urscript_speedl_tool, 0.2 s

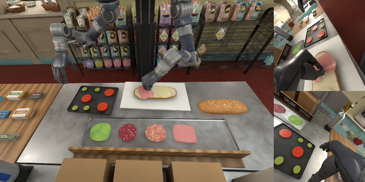R -413 461 562, 0 100 0, -14 0 -99, 96, tips 15 -12 123, 21 106 124, 4 106 125, -13 107 122, -28 104 102. L 37 562 524, 0 100 0, 98 0 19, 0, tips 14 -38 126, 17 -52 126, 6 -45 63, -10 -43 56, -22 -42 51. Base. Camera 617, -4 74 67, 100 5 0

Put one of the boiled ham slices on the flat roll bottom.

speedl(in_tool([0.000, 0.000, 0.000, 0.00, 0.00, 0.00]), a=5) # right
rq_move(0) # right
set_thumb([0.000, 0.000, 0.000]) # right
set_index([0.000, 0.000, 0.000]) # right
set_middle([0.000, 0.000, 0.000]) # right
set_ring([0.000, 0.000, 0.000]) # right
set_little([0.000, 0.000, 0.000]) # right
speedl(in_tool([-0.002, 0.015, -0.003, 0.00, 0.00, 0.00]), a=5) # left
rq_move(255) # left
set_thumb([-0.005, 0.095, 0.010]) # left
set_index([-0.014, -0.096, 0.020]) # left
set_middle([0.000, 0.001, 0.027]) # left
set_ring([-0.001, 0.005, 0.016]) # left
set_little([0.002, 0.011, 0.012]) # left
set_base([0.000, 0.000, 0.00])
